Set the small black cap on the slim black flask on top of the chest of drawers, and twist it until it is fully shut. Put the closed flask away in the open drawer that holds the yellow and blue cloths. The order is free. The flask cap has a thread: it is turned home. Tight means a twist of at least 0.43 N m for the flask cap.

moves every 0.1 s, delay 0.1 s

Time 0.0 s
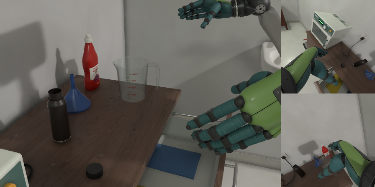C527 R544562512418541459448478583096t515488623i521606624m504606625r487607622l472604602e657610517 L530559356453559566570479569096t515512623i521394624m504394625r487393622l472396602e624590322

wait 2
Li501500500r500511501l500502501
Li502500500m501500500r500542494l502524507
Li502500500m502500500r502563467l506554496
Lr503550448l507560468
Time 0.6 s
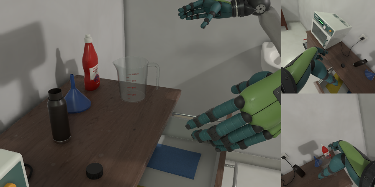C527 R544562511418541459448478583096t515488623i521606624m504606625r487607622l472604602e657610517 L530560356453559566570479569096t515512623i523395624m505394625r487424620l473412608e624590322

Ll505537455
Ll501510465
Ll500500486
Lt500499500i500501500m500501500r500499495l500499495
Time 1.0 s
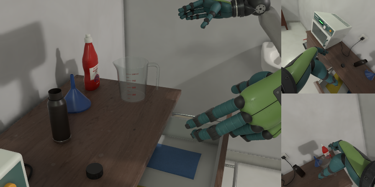C527 R544562511418541459448478583096t515488623i521606624m504606625r487607622l472604602e657610517 L530560356453559566570479569096t515512623i523394624m506394625r490461570l478462563e624590322

L494502505l500499497
L484504513499501500500i501502501
L473506521498502500500t500496501i501502501m500501500
L466508527497502500500t500497501i500503501
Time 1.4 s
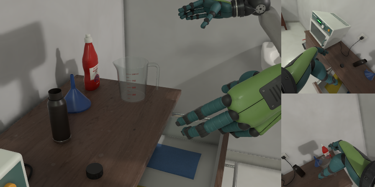C527 R544562512418541459448478583096t515488623i521606624m504606625r487607622l472604602e656610517 L525561359454560566570480568096t515511623i524396625m506395625r490460566l478461560e621589321

L461510532497503500500t500496501
L459510533497503500500t500493502i500502501m500502501r500500499l501500499e458479488
L459510533497503500500t500497500i500502500m500503500r499500500l501500500e455475489
L459510534496503500500t500498500i500504500m500504500r499500500e453472492
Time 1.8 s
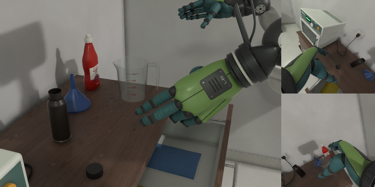C527 R544562511418541459448478583096t515488623i521606624m504606625r487607622l472604602e656610517 L508565374457563565573482565092t515505625i524399626m506396626r490460566l479461559e605582316

L459510535495505500500t500498499i500501499m500504499r500500501e451467495
L460510535494506499500m500505500
L463509532493507499500t500497500i500500498m500505500
L468506528491508500500t500495501i500495499m500503501r500500499
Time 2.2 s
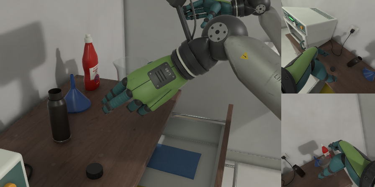C527 R544562511418541459448478583096t515488623i521606624m504606625r487607622l472604602e656610516 L489570391464570562579487559083t515502624i523405627m506403625r490460567l479461560e578563314

L471505525491509500500t500498500i500492498m500501500e464492518
L471505527490510499500t500499500i500498499m501503500e465511530
L470506532488512499500t500499499i500505499m501504499
L469505533487514499500t500499500i500509500m500504500
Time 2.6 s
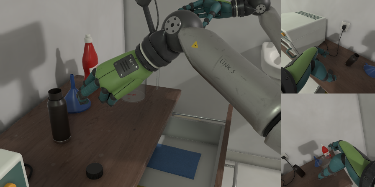C527 R544562511418541459448478583096t515488623i521606624m504606625r487607622l472604602e656610516 L478573401473578557587494550080t515499625i523401627m506406625r490460566l479461560e567563322

L471505532487514499500t500498500m500503500
L472505531487513500500t500494500i500496499m500503500
L472505531487513500500t500486500i500499501m500507500r500499498l500500498
L472506531486513499500t500499500i500502500m500502500r500500501l500501500
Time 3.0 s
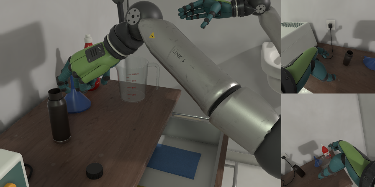C527 R544562511418541459448478583096t515488623i521606624m504606625r487607622l472604602e656610516 L464576417486590542596501528069t515492624i523404626m506411625r490460565l479461559e549566344

L472506530487513499500t500502500m500501500r500500501
L472505531487513499500t500504500i501500499l500500501
L472505531487513500500t500494500i500496500m500504500r500500499l500499500
L473506531487513500500t500499500i500501500m500502500r500499500
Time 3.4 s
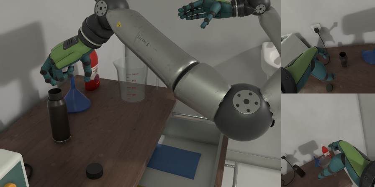C527 R544562511418541459448478583096t515488623i521606624m504606625r487607622l472604602e656610516 L454579428495596527599503510068t515493625i524408626m506412625r490460566l479461560e541563359

L473506531487513499500t500499500i500505500m500502500r500500501
L473506530487513499500t500501500i500502500r500500501
L475506527488512500500t500492499m500504499r500500499l501500499
L481504521491509500500t500500499i500502500m500501500r500500499l501500500
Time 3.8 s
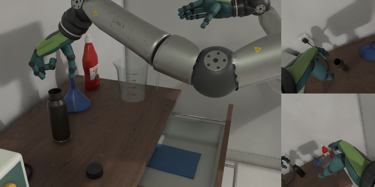C527 R544562512418541459448478583096t515488623i521606624m504606625r487607622l472604602e656610516 L443582441500600508599501489063t515490625i524409626m506415625r490460567l478460559e534555380

L486503516494506500500t500502500i500502499
L492503508497503501500i500502499
L497502503i500504499
Li500505500
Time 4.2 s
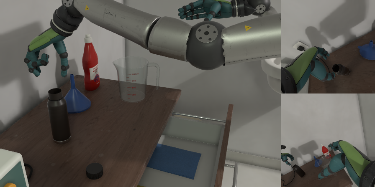C527 R544562512418541459448478583096t515488623i521606624m504606625r487607622l472604602e656610517 L438583446500600500598500481062t515491624i523411625m506416625r490460566l479460559e532547395

L500500500500500500500
hold
hold
L502509499t500498500i500502500m500502500
L504519498t500496500
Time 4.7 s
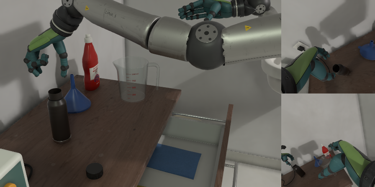C527 R544562511418541459448478583096t515488623i521606624m504606625r487607622l472604602e657610517 L438583446500600500598500481060t515491624i523416625m506416625r490460566l479460559e532547395

L504526497t500492500i500504500m500504500r500500498l500500499
L503526498t500496500i500504500m500504500r500500501l500501500
L502523499t500497500i500502500m500502500r500500501
L500517500t500493499i500505500m500504499r500500499l500500499
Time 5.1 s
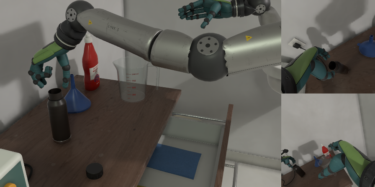C527 R544562511418541459448478583096t515488623i521606624m504606625r487607622l472604602e657610517 L439594445500600500598500481049t515485624i523420625m506420625r490460566l479461559e534554393

L500512500t500499500i500501500m500501500r499500500l500500501
L500507500t500502500r500500501l500500501e500500499
Lr500500501
Lt500502500
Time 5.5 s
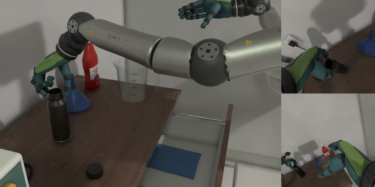C527 R544562511418541459448478583096t515488623i521606624m504606625r487607622l472604602e657610517 L439598445500600500598500481047t515484624i523422625m506422625r490460566l479461560e534555393

L500500500
Lt500495500i500505500m500505500
hold
Lt500495500m500505500
Lt500496500i500504500m500505500
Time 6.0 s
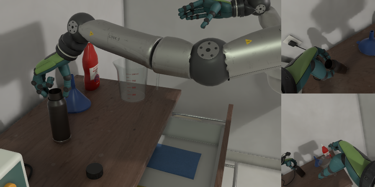C527 R544562511418541459448478583096t515488623i521606624m504606625r487607622l472604602e656610517 L439598445500600500598500481041t515481624i523425625m506426625r490460566l479461560e534555393

Lt500496500i500504500m500505500
Lt500496500i500504500m500505500
Lt500501500i500504500m500500499
Lt500497499i500501500m500501499
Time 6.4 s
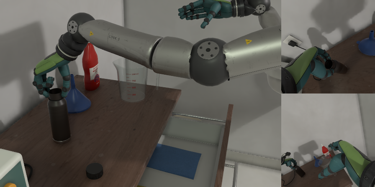C527 R544562511418541459448478583096t515488623i521606624m504606625r487607622l472604602e656610517 L439598445500600500598500481033t515479625i524430625m506430625r490460566l479461560e534555393

Lt501490498i500502499m500504499r500500497l500499498
Lt501484497i499505499m500507499l501500497
Lt501486497m500507498r500500497l501500497
Li499508498m500508497r500500497l501499497
Lt501487497r500500497l501500497
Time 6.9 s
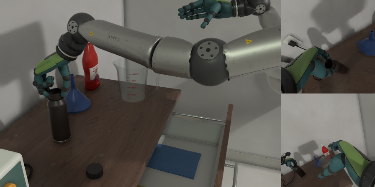C527 R544562511418541459448478583096t515488623i521606624m504606625r487607622l472604602e656610517 L439598445500600500598500481031t515476624i523429625m506431625r490460563l479461557e534555393

Lr500500497l500500498
Li499506499m499507498r500500497l500500498
L503497501
L508491503r500499497l500499498
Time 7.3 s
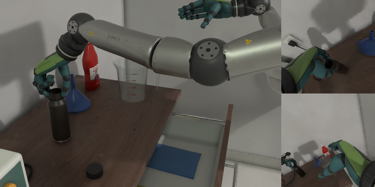C527 R544562511418541459448478583096t515488623i521606624m504606625r487607622l472604602e657610517 L440598445500600500598500481031t515477624i523430625m506431625r490460559l479460554e534555392

L516487505
L526486508
L535489511500501499500t500486497r499499499l500499499
L541494513500502499500
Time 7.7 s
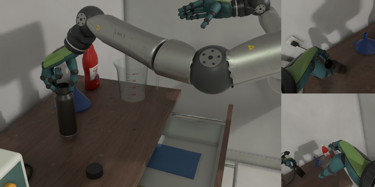C527 R544562511418541459448478583096t515488623i521606624m504606625r487607622l472604602e657610517 L448593448500600500598500481031t515476624i523430625m506431625r490459557l478459552e535559385

L544498514500502500500
L546499514501502500500r500498499e506512484
L546500515500502499500
L546500515500502499500
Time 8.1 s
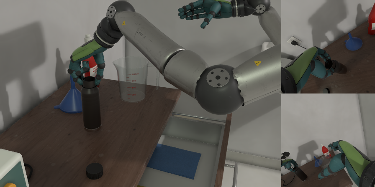C527 R544562511418541459448478583096t515488623i521606624m504606625r487607622l472604602e657610517 L467592454499600500598501478031t515476624i523430625m506431625r490458556l478459551e538565378

L546500515500502499500
L545500514500502499500
L544501514500502499500
L543502514500502499500
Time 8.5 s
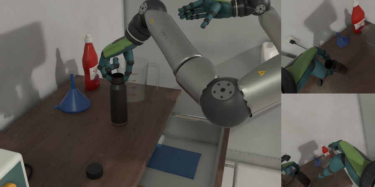C527 R544562511418541459448478583096t515488623i521606624m504606625r487607622l472604602e657610517 L487592460499600500597501476031t515476624i523430625m506431625r490457556l478459551e540570376

L537505512
L529509510500501499500e504507502
L521510507
L513509504
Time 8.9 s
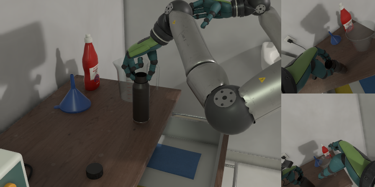C527 R544562512418541459448478583096t515488623i521606624m504606625r487607622l472604602e657610517 L501595464500600501597500474031t515476624i523430625m506431625r490457556l478459551e542573377

L508508503
L504505502
L502502501
hold
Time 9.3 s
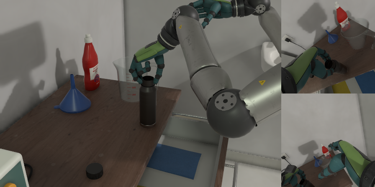C527 R544562511418541459448478583096t515488623i521606624m504606625r487607622l472604602e656610517 L505598466500600501596500474031t515476624i523430625m506431625r490457556l478459551e543575377

hold
L500502500t500490498i500505499m500506498
Lt500497500i500502500m500502500
Lt500501500i500499500m500499500
Lt500501500i500498500m500498500
Lt500501500i500498500m500498500
Lt500502500i500498500m500498500
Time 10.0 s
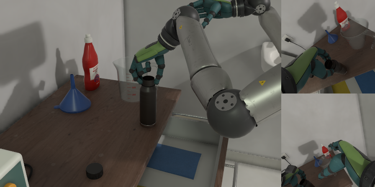C527 R544562511418541459448478583096t515488623i521606624m504606625r487607622l472604602e656610517 L506598466500600500596500474034t515478624i523429625m506430625r490457556l478459551e543575377

Lt500505500i500495500m500494500r500501501l500501501
Lt500506500i500494500m500493500r500501502l500501504
Li500496500r500502506l500501503
Lr500501504l501501506
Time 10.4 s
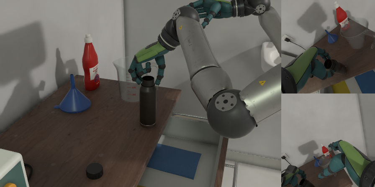C527 R544562511418541459448478583096t515488623i521606624m504606625r487607622l472604602e656610517 L506598466500600500596500474044t515482624i523424625m506424625r490458557l478459553e543575377

R500501499m500499500 L500497500t500502500i500499500m501499500r500503504l501501504
R498505495500501499500 L500488499t500507500i500493500m501493500r500502503l501501504
R495510491499501498500m501500500r500498500l500499501 L498478496500498500500t500509500i500491500m500491500r500501503
R492515486499502497500t500505501i500497501m500499500 L492472486500493500500
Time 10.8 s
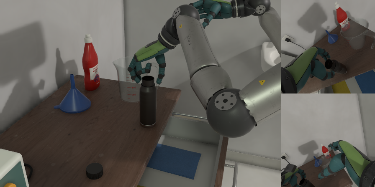C527 R544563511418541460448479583096t515488623i521606624m504606625r487607622l472604602e656610515 L506596465500600501596500474051t515486624i523420625m506420625r490461563l479461558e543575378

R491518483499503496500t500502501i500498501m500498500e496503489 L486474477500488500500
R491520481499503496500t500506501i500496501m500496500r500499500e498499501 L482483471500485500500m500499500r500499501
R490521482498502496500t500500501i500499500m500498500r500498500l500499501e497499501 L481494470499483500500
R490521481498502496500m500499500e495499500 L480499468499482500500r500499501
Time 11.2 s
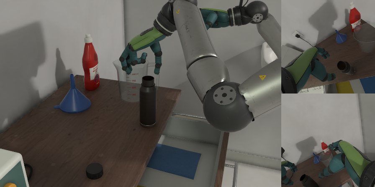C527 R540571504419545462450483585096t515492624i521602625m504604625r488604622l472603603e655611512 L500586457500600501599500489065t515493624i523413625m506413625r490461565l479461559e541570375

R490520480499503496500t500499500i500503499m500499500r500498500e493499498 L480500467500483500500
R490521480499503496500i500503499l500499500e491498501 L479503466500483500500r500500501
R490521480498502496500t500502500m500498500r500498500l500499501e490497504 L479507467499483500500
R490521481498502495500t500504501i500504499m500499500e489497502 L479514466499484501500
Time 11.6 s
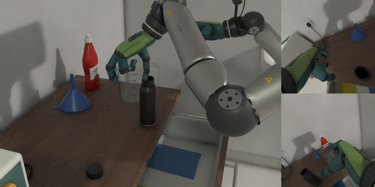C527 R535580495420548464453488587093t515492624i521598626m504602625r488602622l472600604e652611511 L491586442501600501599499516066t515494624i523413625m506413625r490460566l479461559e541569370

R490520481499503495500t500509502i500501500m500498501r500498500e487496503 L479521465500485501500
R490520480499503496500t500501500i500501499m500498500e486494507 L479528466500486500500
R490521481499503496500t500500499m500497500r500498500l500499501e485493507 L480531468500488500500
R490522481498502495500i500499499e486497497 L481533468500489500500
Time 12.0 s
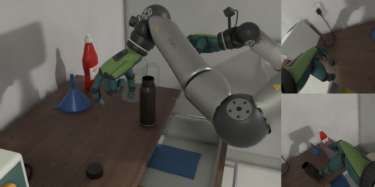C527 R530591486422553466457493590087t515498625i521599626m504599626r488600622l472600605e645608514 L481597425500600500591500540066t515494624i523413625m506413625r490460566l479461559e544572362

R490521481498502496500t500504500i500499500r500498500l500498501e489501486 L481533468500489501500
R491519482499502496500t499500500i500499500m500499500 L480534468500488501500
R492517484499502496500t500504501i500498501r500498500 L482531470500489500500
R493514487499502497500t500499500i500498500m500499500r500499500 L486524476499492500500
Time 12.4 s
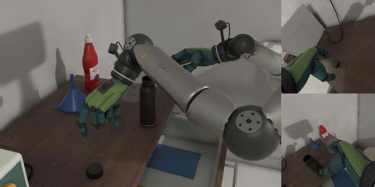C527 R526600478425557468459498591085t515498625i521598626m504598625r488598622l472597606e641609507 L472612411500600500583500556066t515494624i523413625m506413625r490460566l479461559e547575359

R496509491 L491516485499495501500
R498505495500501499500 L495508494500497501500
hold
L500500500
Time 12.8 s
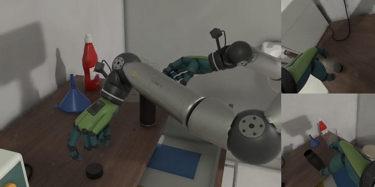C527 R524603475425559469461500592084t515498625i521596626m504597625r488597622l472597606e640610504 L468618406500600500579500561066t515494624i523413625m506413625r490460566l479461559e548576359

hold
hold
hold
L501510501t501498500i500501500m500501500e500500500
L501521502t501493500i500503500m500503500r500500498l500500499
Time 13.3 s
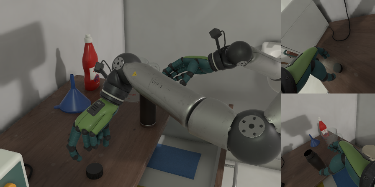C527 R524603475425559469461500592084t515498625i521596626m504597625r488597622l472597606e639610504 L468618406500600500579500561066t515494624i523413625m506413625r490460566l479461559e548576359

L501528502t500495500i500504500m500505500r500499500l500500501
L501529502i500502500m500502500l501500500
L501524501i500502500m500502500r500500501l500500501
L501519500i500501500
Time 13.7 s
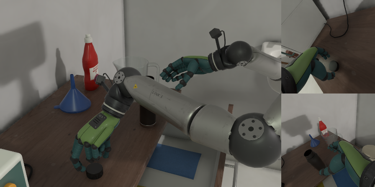C527 R524603475425559469461500592084t515498625i521596626m504597625r488597622l472597606e639610504 L469630407500600500579500561057t515489624i523417625m506417625r490459566l479461560e550579361

L500513500t500495500i500503500m500503500r500500499l500500499
L500508500t500498500i500502500r499500500l501500500
Lt500498500r499500500
Lt500494500i500504500m500504500r500500499l500500499
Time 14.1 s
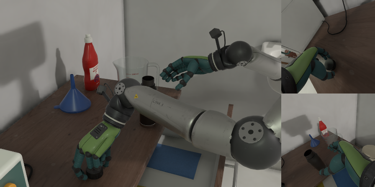C527 R524603475425559469461500592084t515498625i521596626m504597625r488597622l472597606e639610504 L469635407500600500579500561052t515486624i523419625m506419625r490460566l479461559e550581362

Lt500499500i500501500m500501500r501500500l500500499
Lt500494500i500503500m500503500r500500499
Lt500497500i500504500m500504500r500500501l500500501
Lt500496500i500505500m500505500
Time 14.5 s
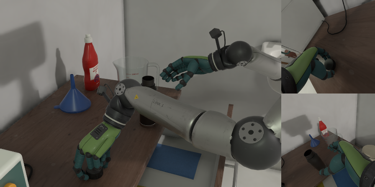C527 R524603475425559469461500592084t515498625i521596626m504597625r488597622l472597606e639610504 L469635407500600500579500561046t515483624i523421625m506421625r490460565l479461559e550581362

Lt500496500i500505500m500505500
Lt500501500i500505500m500505500
Lt500499500i500501500m500501500
Lt500494499i500501499m500502499r500500499l501500499
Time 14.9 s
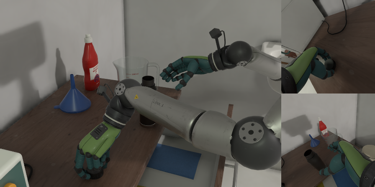C527 R524603475425559469461500592084t515498625i521596626m504597625r488597622l472597606e639610504 L469635407500600500579500561039t515482625i524427626m506427626r490460566l478461560e550581361

Lt501487498i500502499m500502499r500500497l501500497
Lt501487497i500505499m500505498
Lt501489498r500500497l501500497
Lt501489498i499507499m500507498r500500497l501500497
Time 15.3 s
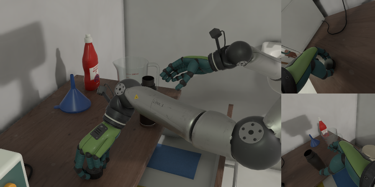C527 R524603475425559469461500592084t515498625i521596626m504597625r488597622l472597606e639610504 L469635407500600500579500561037t515478624i524426625m506426625r490460563l479461557e550581361

Lr500500497
Li499506499r500500497l500500498
Lr500500497l500500498
Rt500499500i500501500r500499500l500499500 L500498500500499500500
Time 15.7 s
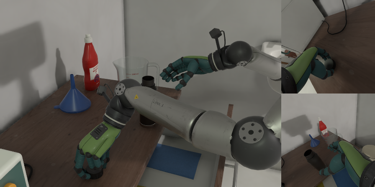C527 R524603475425559469461500592084t515498625i521596626m504597625r488597622l472597606e639610504 L469635407500600500579500561037t515479624i524427625m506426625r490460559l479461554e550581361

R495504499498500503500t500504500i500499500m500499500 L500489500500496500500r500499498l500499498
R490508497496500507500t500501500m500498500r500498500 L500478501500492500500
R485512495495500511500t500504500i500498500m500499500 L501467502500487500500
R481515494494500514500t500510501i500495501m500496500r500498500l499502499 L502460504500484500500r499499499l500499499e488488512
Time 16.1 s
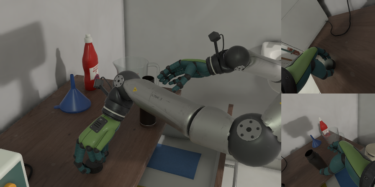C527 R520606473420550466461500592080t515500625i521595626m504596625r488595622l473593608e641610502 L469626407500600500571500570037t515479624i524427625m506427625r491459557l479460552e549579364

R479517493493500516500t500499500i500501500m499500500 L506457511500483500500
R480515492493500515500t500505500i500497500m500498500r500498500l499501500e500502486 L511461519500484499500
R482514492494500512500t500497499i500502499m500498500r500498500 L513469523500487499500r500498499l500499500
R483510494496500510500t500500499i500501500m500499500 L512479522500490500500e490489518
